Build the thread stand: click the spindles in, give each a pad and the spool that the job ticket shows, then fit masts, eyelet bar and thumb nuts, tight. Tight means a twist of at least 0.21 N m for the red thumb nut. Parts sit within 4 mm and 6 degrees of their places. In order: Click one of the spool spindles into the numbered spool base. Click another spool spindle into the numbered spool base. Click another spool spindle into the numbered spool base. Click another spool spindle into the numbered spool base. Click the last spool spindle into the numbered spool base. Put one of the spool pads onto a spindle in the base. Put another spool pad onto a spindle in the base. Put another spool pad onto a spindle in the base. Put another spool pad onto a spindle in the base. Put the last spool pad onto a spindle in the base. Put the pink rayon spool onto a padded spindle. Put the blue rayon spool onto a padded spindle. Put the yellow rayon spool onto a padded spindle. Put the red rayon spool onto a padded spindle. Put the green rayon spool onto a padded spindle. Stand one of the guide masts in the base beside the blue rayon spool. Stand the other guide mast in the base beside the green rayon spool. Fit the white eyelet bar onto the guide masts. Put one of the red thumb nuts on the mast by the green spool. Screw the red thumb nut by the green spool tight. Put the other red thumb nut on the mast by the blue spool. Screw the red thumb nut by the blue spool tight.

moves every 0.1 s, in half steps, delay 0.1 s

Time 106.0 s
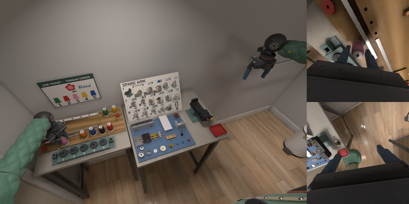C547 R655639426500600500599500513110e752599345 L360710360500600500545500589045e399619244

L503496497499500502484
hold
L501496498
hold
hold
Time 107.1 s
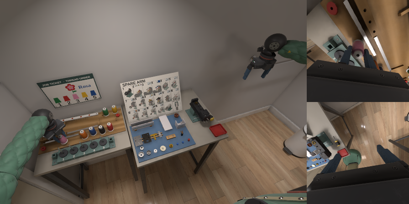C547 R655639426500600500599500513110e752599345 L361703360499600500545500589035e399616242

L569414477
L590436472
L602458468
L606476467
L597488470
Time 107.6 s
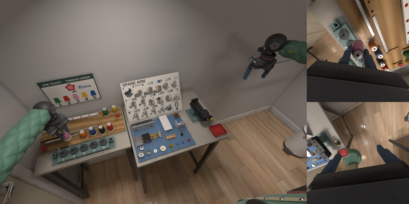C547 R656639426500600500599500513110e752599345 L378685355499600500545501589035e398601232

L575500477
L549508484
L522506491
hold
hold
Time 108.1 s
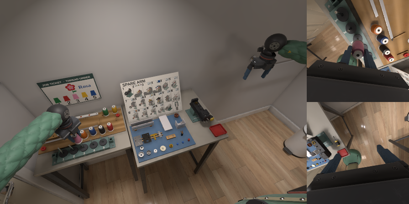C547 R656639426500600500599500513110e752600346 L394685350499600500545500589035e398595227

hold
L505502498
L506508496502500501500
L505512498
L501514498
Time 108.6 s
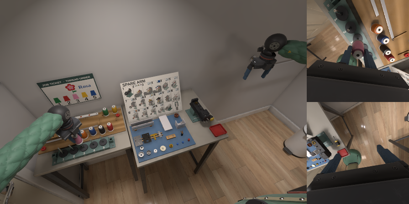C547 R656639426500600500599500513110e752599346 L395687350499600501545500590035e398596227

L501524498
L503534497
L503544497
L503550499
L503550499
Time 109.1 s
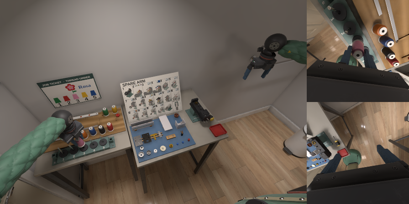C547 R655639426500600500599500513110e752599346 L395696350500600500545500590035e398598229

L503540499
L501524498
L501512496
L503504497
hold
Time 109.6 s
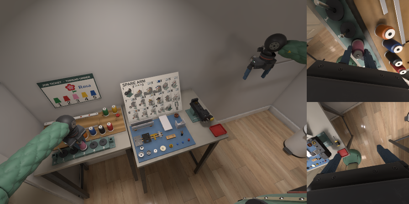C547 R656639426500600500599500513110e752599345 L395704350499600501545500590035e398603231

hold
hold
L501496498500500500510
L501496498500500500509
hold
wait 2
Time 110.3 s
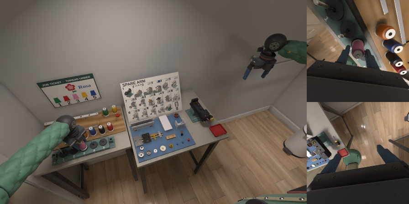C547 R655639426500600500599500513110e752599346 L395705350499600500545500589045e398603231

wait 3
L503480499
L503458499
L502426501
L505408508
L509412538
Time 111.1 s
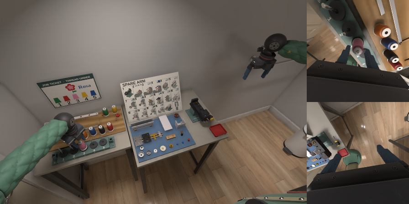C547 R655639426500600500599500513110e752599345 L395698350499600500545500589044e398600230

L517438568
L522478596e506596588
L522516600
L521544591
L519558569500500500500
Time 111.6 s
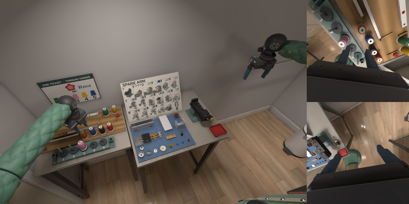C547 R655639426500600500599500513110e752600346 L398687368500600500545500589044e398612242

L513554539
L508538514
L502518501
hold
hold
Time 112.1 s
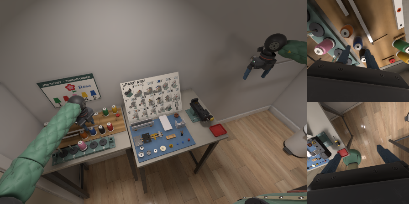C547 R656639426500600500599500513110e753599345 L400699378500600500545500589044e401624252

hold
L501514498
L501530498
L501542498
L501540498
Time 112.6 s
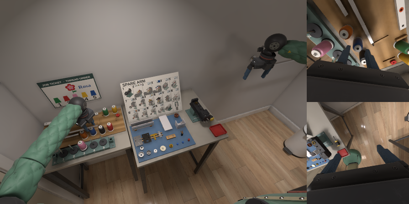C547 R656639426500600500599500513110e752599345 L400702378500600500545500589044e401625252

L503532497
L503520497
L503508499
hold
hold
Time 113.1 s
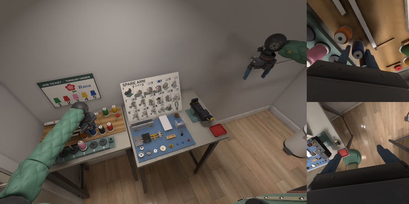C547 R655639426500600500599500513110e752599345 L400710378500600500545500589044e402628253

L501496498500500500485
hold
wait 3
L503494497500500500494
hold
hold
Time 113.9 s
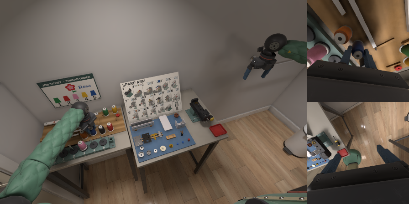C547 R655639426500600500599500513110e752599345 L400710378500600500545500589035e402628253

L501496498
L501494498
L503476499
L504452495
L511418489
L523398479
L545396461
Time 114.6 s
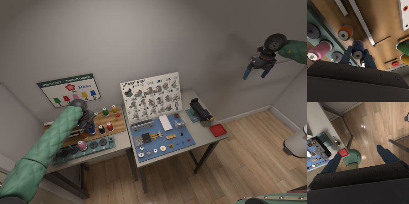C547 R655639426500600500599500513110e752599345 L401702378500600500545500589035e401625252

L566416444
L580442430
L582468428
L564492443
L545506461
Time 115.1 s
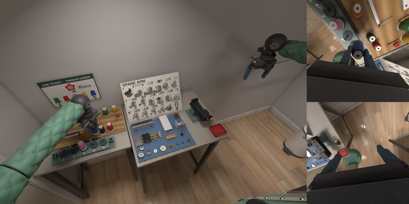C547 R656639426500600500599500513110e752599345 L416684364499600500545500589035e398610239

L522508481
hold
hold
hold
hold
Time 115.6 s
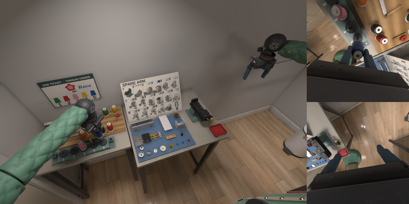C547 R655639426500600500599500513110e752599346 L422685359500600500545500589035e398607236

hold
L501502496
L501508498
L503512499
L503516499
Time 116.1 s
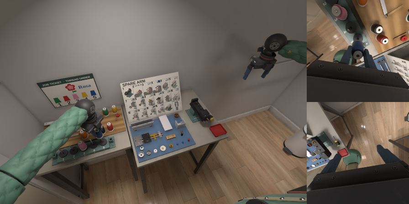C547 R656639426500600500599500513110e752599346 L422686359500600500545500589035e398608236

L503526497
L501534496
L501544496
L501550498501500503500
L503548499
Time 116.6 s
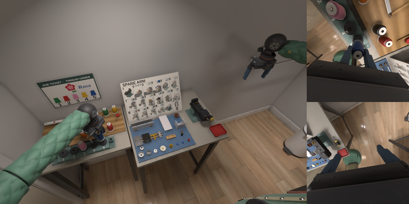C547 R656639426500600500599500513110e752599346 L422696359500600500545500589035e398612238

L503540499e504526518
L503526499
L503512499
hold
L501498496
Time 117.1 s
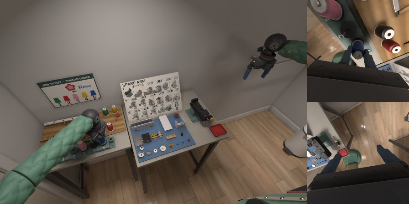C547 R655639426500600500599500513110e752599346 L422704359499600500545500589035e399614239

hold
hold
L501496498500500500510
L501496498500500500509
hold
hold
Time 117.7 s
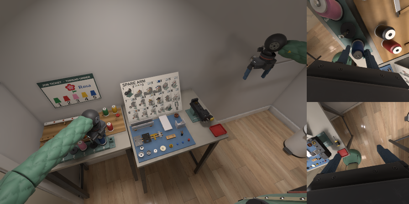C547 R656639426500600500599500513110e752599346 L422705359499600500545500589045e399614239

hold
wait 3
L503474499
L503446499
L502408505500504500500
L506388519500508500500
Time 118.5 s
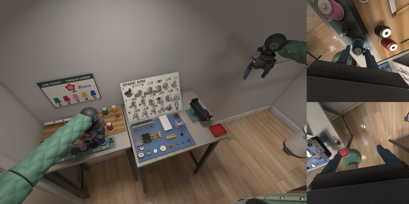C547 R655639426500600500599500513110e752599346 L422698359499600500545500589044e398612238

L507390556500514500500
L511418590500520500500
L515460619500526500500
L516490634500530500500e535594639
L516510634500530500500e544582645
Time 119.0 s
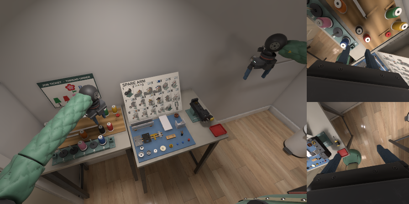C547 R656639426500600500599500513110e752599346 L424679379500600500559500581044e400620251

L516514634500530500500e552570646
L517524630501530503500e559562644
L517534624501528503500e564552637
L515554613501526503500
L513570597502522501500
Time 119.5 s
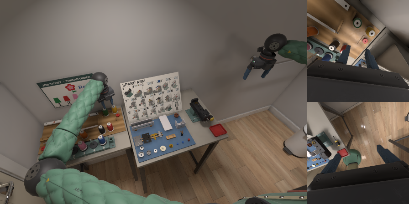C547 R656639426500600500599500513110e752599345 L427685413500600499578500563044e412635283

L510570566502516501500
L505554538
L501528513501502503500
L500508500
hold
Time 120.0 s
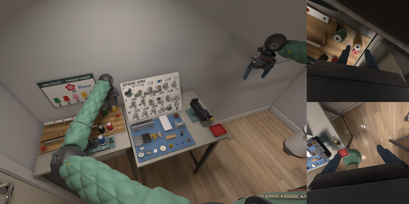C547 R656639426500600500599500513110e753599345 L429699426500600500583500555044e421642298

hold
hold
hold
hold
L501498498
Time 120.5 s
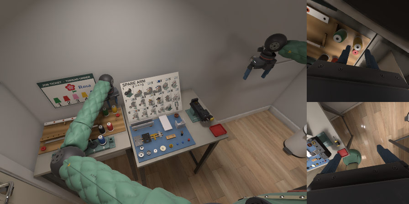C547 R656639426500600500599500513110e753599345 L429699426500600500583500555044e421642298

L501498498
hold
hold
L501512496
L501530496
L501542496
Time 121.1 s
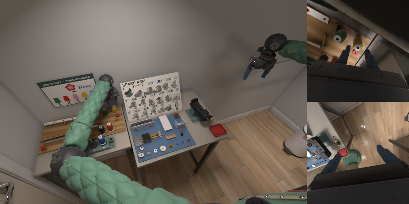C547 R656639426500600500599500513110e753599345 L428700426500600500583500555044e421643298

L501540498
L501534498
L501522498
hold
hold
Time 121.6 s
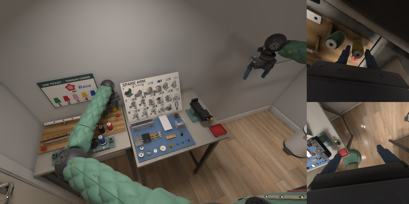C547 R656639426500600500599500513110e753599345 L428710426500600500583500555044e423647298

L501496496502502501485
hold
L501496498500500500500
hold
hold
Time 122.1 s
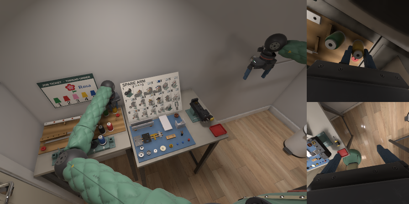C547 R656639426500600500599500513110e753599345 L428710426500600500584500555034e423647298

hold
hold
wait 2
L501494496
hold
hold
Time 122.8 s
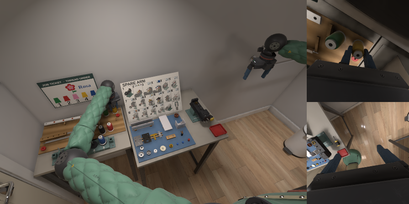C547 R656639426500600500599500513110e753599345 L428710426500600500584500555033e423647298

hold
L500478494
L497458484e494484504
L489442455
L481442425
L472450400
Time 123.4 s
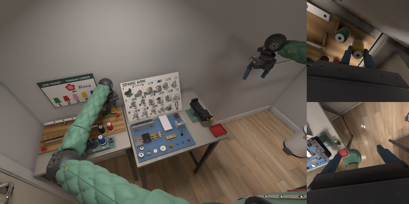C547 R656639426500600500599500513110e752599345 L427702420499600500583500555033e419643294

L469454388
L467460383
L469466384
L469466384e461444404
L471466384
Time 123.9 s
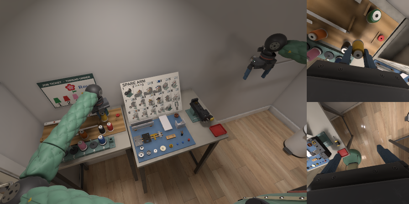C547 R655639426500600500599500513110e752599345 L419692392499600501584500555033e406632268

L469464384
L470468382
L471470389
L472476398
L479486419
